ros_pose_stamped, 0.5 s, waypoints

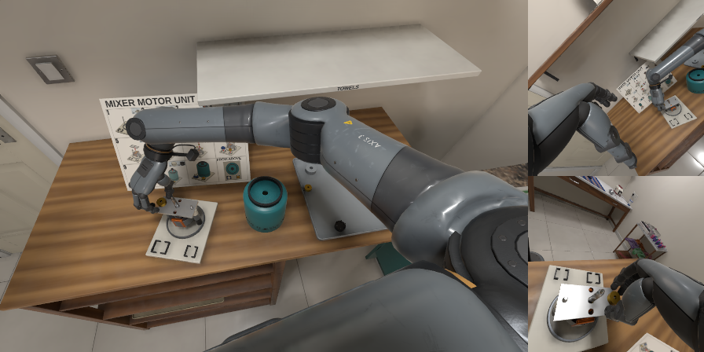R 526 126 1027, 0 0 -100, -50 87 0, 31, tips 17 23 124, 26 72 125, 6 71 125, -13 40 67. L 390 326 1487, 0 1 -100, -94 34 0, 96, tips 17 13 122, 29 -106 123, 6 -107 125, -18 -107 121. Base. Head -20 54. Camera 120 -27 1589, 56 -20 -80, -34 -94 0
right_pose: {position: {x: 0.5262, y: 0.1263, z: 1.0270}, orientation: {x: 0.258, y: -0.966, z: 0.002, w: 0.000}}
right_gripper: {position: 0.0313}
right_thumb: {thumb_x: 0.0170, thumb_y: 0.0234, thumb_z: 0.1236}
right_index: {index_x: 0.0258, index_y: 0.0716, index_z: 0.1248}
right_middle: {middle_x: 0.0056, middle_y: 0.0708, middle_z: 0.1249}
right_ring: {ring_x: -0.0131, ring_y: 0.0401, ring_z: 0.0669}
left_pose: {position: {x: 0.3898, y: 0.3263, z: 1.4870}, orientation: {x: -0.572, y: 0.820, z: 0.004, w: 0.003}}
left_gripper: {position: 0.0960}
left_thumb: {thumb_x: 0.0169, thumb_y: 0.0127, thumb_z: 0.1219}
left_index: {index_x: 0.0291, index_y: -0.1060, index_z: 0.1235}
left_middle: {middle_x: 0.0056, middle_y: -0.1069, middle_z: 0.1246}
left_ring: {ring_x: -0.0180, ring_y: -0.1070, ring_z: 0.1210}
base: {forward: 0.0000, left: 0.0000, turn_left: 0.000}
head: {pan: -0.343, tilt: 0.935}

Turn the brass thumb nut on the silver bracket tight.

right_pose: {position: {x: 0.5256, y: 0.1284, z: 1.0280}, orientation: {x: 0.436, y: -0.900, z: -0.001, w: -0.001}}
right_gripper: {position: 0.0058}
right_thumb: {thumb_x: 0.0170, thumb_y: 0.0283, thumb_z: 0.1228}
right_index: {index_x: 0.0253, index_y: 0.0658, index_z: 0.1238}
right_middle: {middle_x: 0.0056, middle_y: 0.0644, middle_z: 0.1239}
right_ring: {ring_x: -0.0131, ring_y: 0.0401, ring_z: 0.0663}
left_pose: {position: {x: 0.3898, y: 0.3286, z: 1.4864}, orientation: {x: -0.572, y: 0.820, z: 0.003, w: 0.003}}
